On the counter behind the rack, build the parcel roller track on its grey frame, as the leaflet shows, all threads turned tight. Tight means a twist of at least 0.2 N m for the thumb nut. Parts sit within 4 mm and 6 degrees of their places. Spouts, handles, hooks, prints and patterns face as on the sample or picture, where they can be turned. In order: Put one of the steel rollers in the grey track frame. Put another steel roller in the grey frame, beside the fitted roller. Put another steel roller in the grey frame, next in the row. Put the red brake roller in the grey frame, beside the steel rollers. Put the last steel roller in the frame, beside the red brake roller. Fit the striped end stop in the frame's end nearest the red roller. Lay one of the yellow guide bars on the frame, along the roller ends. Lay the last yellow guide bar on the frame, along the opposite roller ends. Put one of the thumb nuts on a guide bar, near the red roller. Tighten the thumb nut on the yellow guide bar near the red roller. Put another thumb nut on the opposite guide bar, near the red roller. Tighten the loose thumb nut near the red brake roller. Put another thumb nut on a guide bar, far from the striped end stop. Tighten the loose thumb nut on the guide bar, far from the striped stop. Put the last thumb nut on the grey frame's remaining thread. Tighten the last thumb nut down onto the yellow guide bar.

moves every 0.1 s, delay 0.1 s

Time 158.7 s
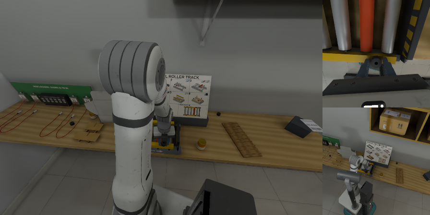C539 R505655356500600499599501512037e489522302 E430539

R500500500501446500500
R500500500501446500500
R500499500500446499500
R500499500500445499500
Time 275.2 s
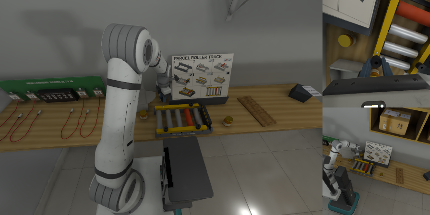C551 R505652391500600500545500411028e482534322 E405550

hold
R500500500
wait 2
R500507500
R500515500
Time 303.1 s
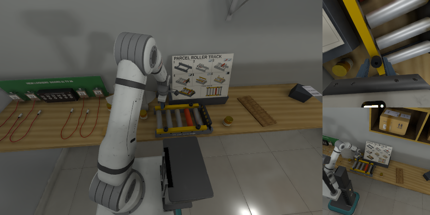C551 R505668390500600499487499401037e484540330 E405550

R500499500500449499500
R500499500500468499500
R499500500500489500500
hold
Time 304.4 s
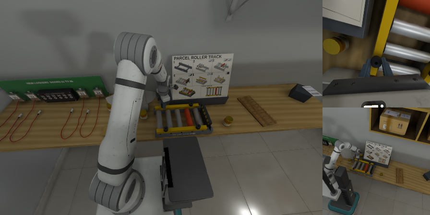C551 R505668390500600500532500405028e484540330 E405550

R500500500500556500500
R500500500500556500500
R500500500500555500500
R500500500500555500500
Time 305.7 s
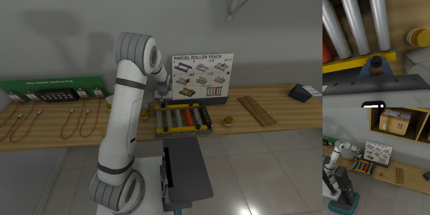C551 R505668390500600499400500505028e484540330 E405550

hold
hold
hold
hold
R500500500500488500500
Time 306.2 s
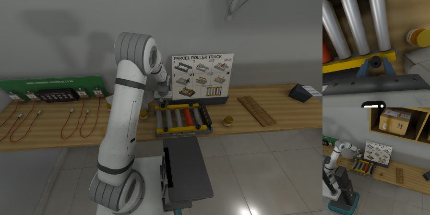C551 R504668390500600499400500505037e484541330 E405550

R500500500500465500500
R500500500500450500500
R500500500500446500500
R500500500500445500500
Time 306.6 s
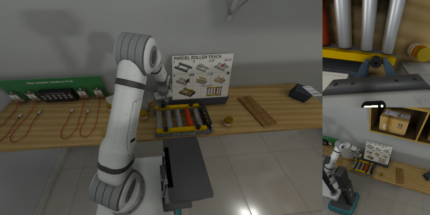C551 R504668390500600499408500461037e484541330 E405550

R500499500500444500500
R500499500500445500500
R500500500500445500500
R500500500500445500500
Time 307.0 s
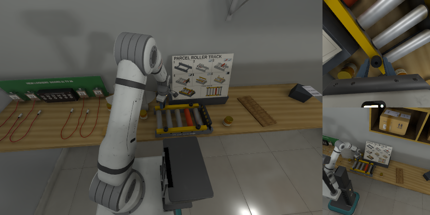C551 R504668390500600499467499406037e484540330 E405550

R500500500501445500500
R500499500501457500500
R500499500500479500500
R500500500
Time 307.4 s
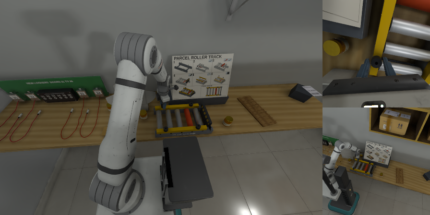C551 R504668390499600500536500407037e484540330 E405550

hold
hold
R500500500500500500487
hold
hold
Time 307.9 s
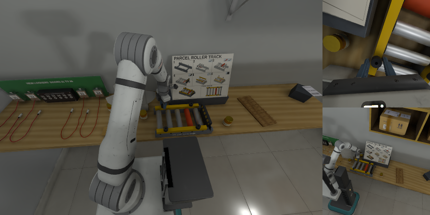C551 R505668390499600500546500411037e484540330 E405550

hold
hold
hold
R499499500500513500495
R499500500500535500500
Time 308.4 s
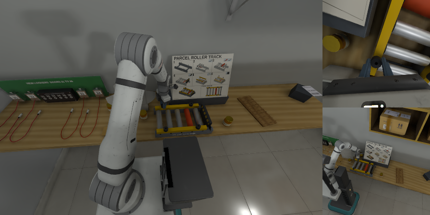C551 R505668390499600500546500411028e484541330 E405550

R499500500500550500500
R499500500500555500500
R499500500500556500500
R499500500500556500500
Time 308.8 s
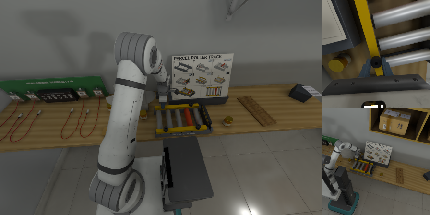C551 R505668390500600500482500402028e484540330 E405550

R499500500500555500500
R499500501500555500500
R499500501500556500500
R499500501500556500500
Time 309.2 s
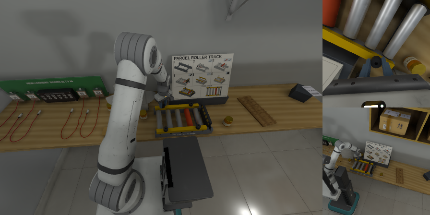C551 R505668390500600500415500447028e484540330 E405550

R499500501500543500500
R499500501500521500500
hold
hold
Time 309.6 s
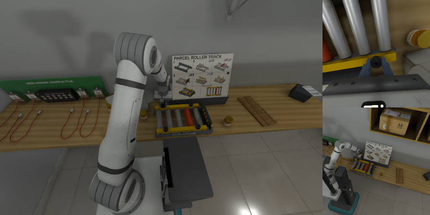C551 R505668390500600500400500504028e484541330 E405550

R499500501500500500510
R499500501500500500509
hold
R500500500
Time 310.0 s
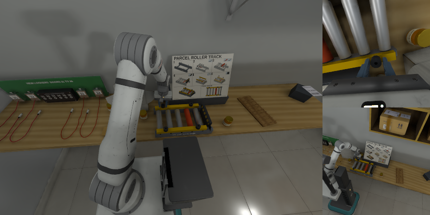C551 R504668390500600500400500505036e484541330 E405550

R501500499500496500500
R500500499500477500500
R500500500500457500500
R500499500500447500500
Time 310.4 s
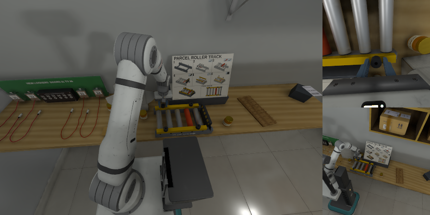C551 R504668390500600500402500481037e484541330 E405550

R500499500500445500500
R500500500500445500500
R500500500500444500500
R500500500500444500500
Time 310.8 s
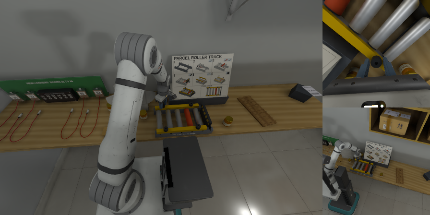C551 R505668390500600500439500421037e484541330 E405550

R500499500500445500500
R499500500500445499500
R500500500500449499500
R500500500500468500500
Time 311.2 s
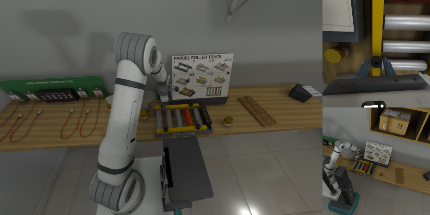C551 R504668390500600500528500404037e484541330 E405550

hold
R500500500500498500500
hold
hold
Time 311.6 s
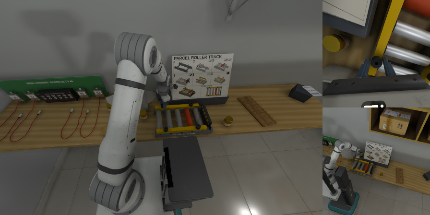C551 R505668390500600500546500411037e484541330 E405550

R500499500500501500487
hold
hold
R499500500
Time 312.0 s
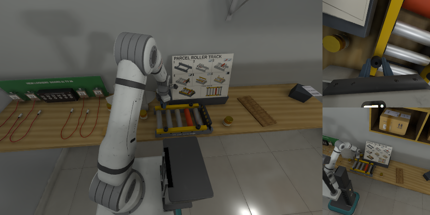C551 R505668390500600499545500411029e484540330 E405550

R499500500500503500500
R499500500500523500495
R499500500501544500500
R499500500501554500500
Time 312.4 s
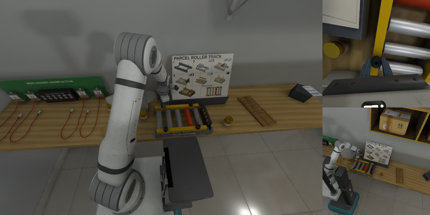C551 R505668390500600499523499403028e484540330 E405550

R499500500501556500500
R499501500501556500500
R499501501501556500500
R499501501501555500500
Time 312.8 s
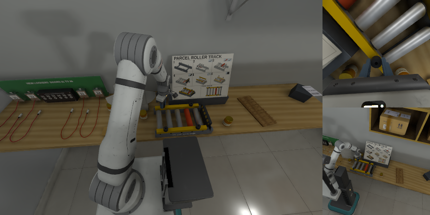C551 R505668390500600499444499417028e484541330 E405550

R499501501501555500500
R499501501501556500500
R499501501501553500500
R499501501501533500500
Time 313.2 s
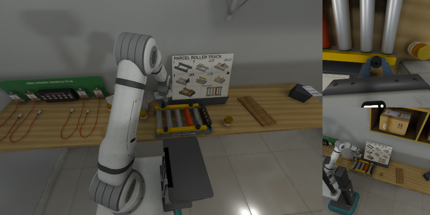C551 R505668390500600499401500486028e484541330 E405550

hold
R499501501501502500500
hold
R499501501501500500510
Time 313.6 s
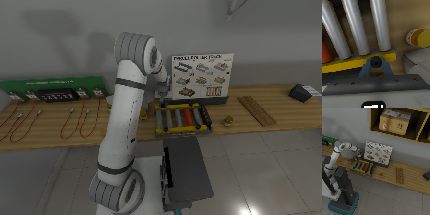C551 R505668390499600499400500505028e484541330 E405550

R499501501501500500509
hold
hold
R500499500500496500500
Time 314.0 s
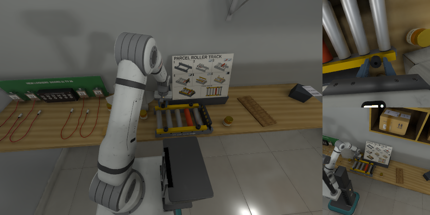C551 R504668390499600500400499505037e484541330 E405550

R501499500500477499500
R500500500500456499500
R500500499500447500500
R500500500500445500500
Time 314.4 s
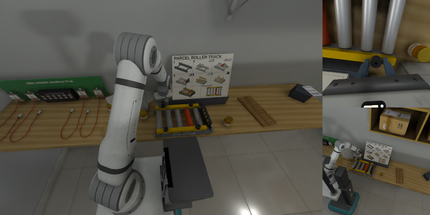C551 R504668390500600500408500461037e484541330 E405550

R500500500500445500500
R500500500500445500500
R500499500500445500500
R500499500500444500500
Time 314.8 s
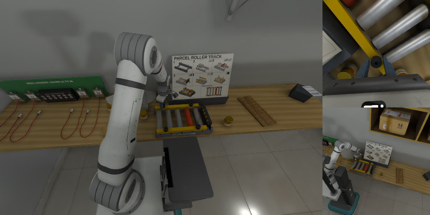C551 R505668390500600500466500406037e484541330 E405550

R500500500500444500500
R500500500500449500500
R500500500500468500500
hold
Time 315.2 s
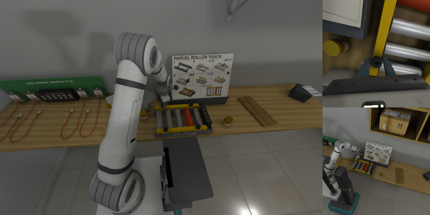C551 R505668390499600500542500409037e484541330 E405550

hold
hold
R500500500500500500487
hold
hold
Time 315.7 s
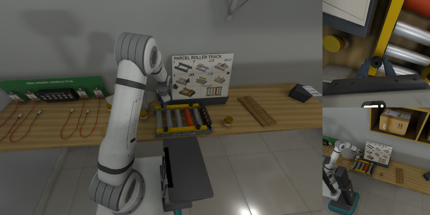C551 R505668390500600500546500411037e484541330 E405550

hold
hold
R499499500
R499499500500513500495
R499499500500535500500
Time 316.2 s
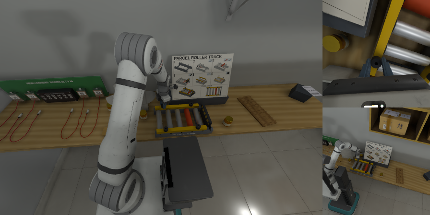C551 R505668390500600499545500411028e484541330 E405550

R499500500500550500500
R499500500500555500500
R499500500500556500500
R499500500500556500500
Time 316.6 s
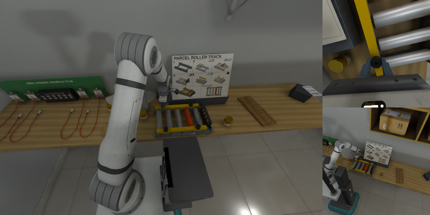C551 R505668390500600500482499402028e484541330 E405550

R499500501500555500500
R499500501500555500500
R499500501500556500500
R499500501500556500500
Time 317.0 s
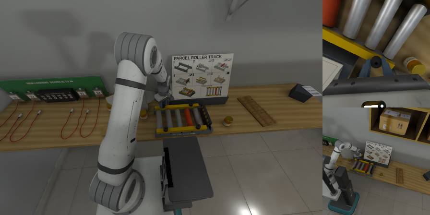C551 R505668390500600500415500447028e484541330 E405550

R499500501500544500500
R499500501500521500500
hold
R499500501500501500500
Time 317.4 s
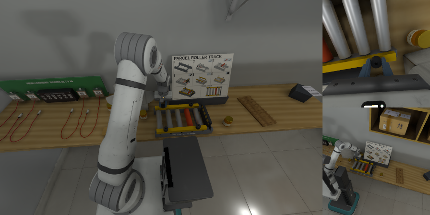C551 R505668390500600500400500504028e484541330 E405550

hold
hold
R499500501500500500510
R499500501500500500509
hold
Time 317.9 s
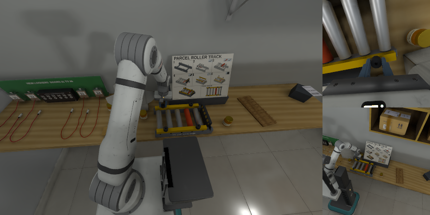C551 R504668390500600500400500505028e484541330 E405550

hold
hold
hold
R500500500500487500500
R500500500500465500500
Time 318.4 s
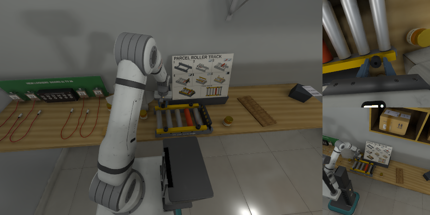C551 R504668390500600500400500505037e484541330 E405550

R500500500500450500500
R500499500500446500500
R500499500500445500500
R500500499500445500500
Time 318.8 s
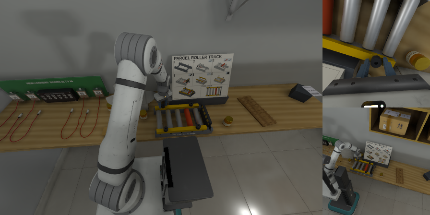C551 R504668390500600500418499443037e484541330 E405550

R500500499500445499500
R500500500500445499500
R500499500500444500500
R500500500500444500500
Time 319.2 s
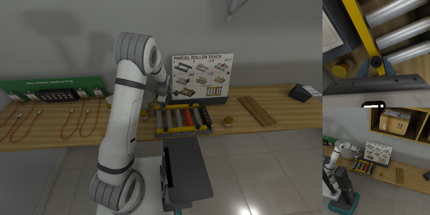C551 R504668390500600500487500401037e484541330 E405550

R500500500500457500500
R500500500500480500500
hold
hold
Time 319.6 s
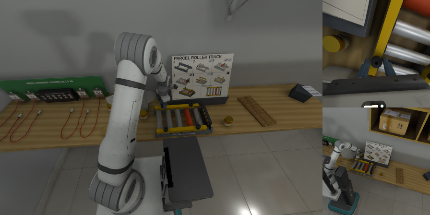C551 R505668390500600500545500411037e484541330 E405550

R500500500500500500500
hold
hold
R500499500500500500487
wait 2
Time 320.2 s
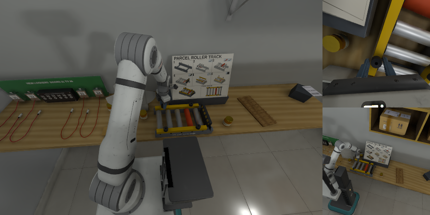C551 R505668390500600500546500411037e484541330 E405550

R499500500
R499500500500513500500
R499500500500535500495
R499500500500550500500
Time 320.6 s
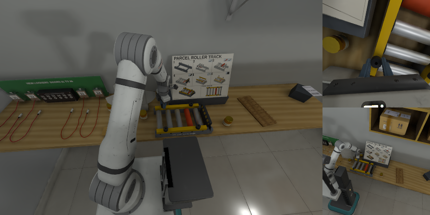C551 R505668390500600500539500408028e484541330 E405550

R499500500500555500500
R499500500500556500500
R499500500501555500500
R499500501501555500500
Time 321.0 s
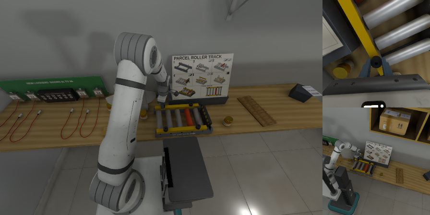C551 R505668390500600499462499408028e484541330 E405550

R499500501501556500500
R499501501501556500500
R499501501501556500500
R499501501501543500500
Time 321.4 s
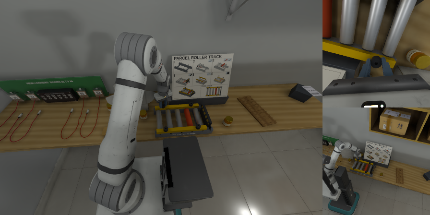C551 R505668390500600499406500466028e484541330 E405550

R499501501501521500500
hold
hold
R499501501500501500510
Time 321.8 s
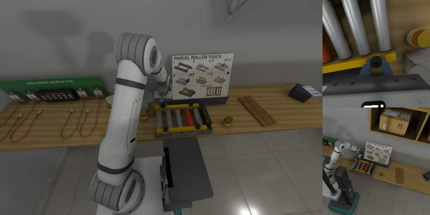C551 R505668390500600499400500505028e484541330 E405550

R499501501500500500509
hold
R500500500
R500499499500497500500
